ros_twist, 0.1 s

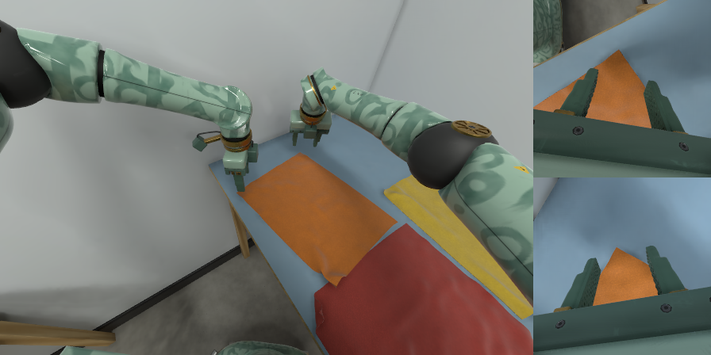R 703 -67 878, 28 0 -96, 1 -100 1, 56. L 527 108 878, 0 -1 -100, 100 0 0, 56. Base. Head 6 49. Camera 179 8 1287, 66 6 -75, 10 -100 0

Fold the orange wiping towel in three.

right_twist: {linear: {x: -0.023, y: 0.020, z: -0.029}, angular: {x: -0.03, y: -0.09, z: 0.08}}
right_gripper: {position: 0.056}
left_twist: {linear: {x: -0.020, y: 0.007, z: -0.033}, angular: {x: 0.05, y: -0.04, z: 0.09}}
left_gripper: {position: 0.056}
cmd_vel: {linear: {x: 0.000, y: 0.000}, angular: {z: 0.00}}
head: {pan: 0.00, tilt: 0.00}
